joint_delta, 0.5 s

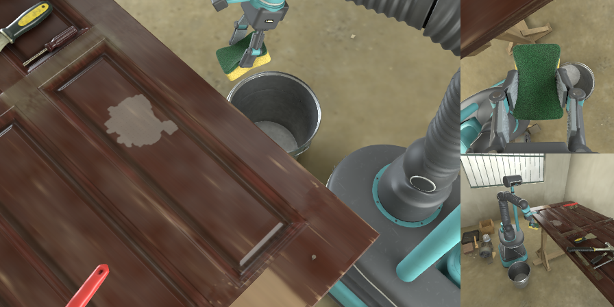R joints -17 -2 94 20 79 132, 463 209 840, 4 37 -93, 89 -43 -13, 47. Torso joints 155. Camera 0 769 1892, 28 -33 -90, -71 -70 4

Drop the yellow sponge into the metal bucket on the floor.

R554519631451396499499
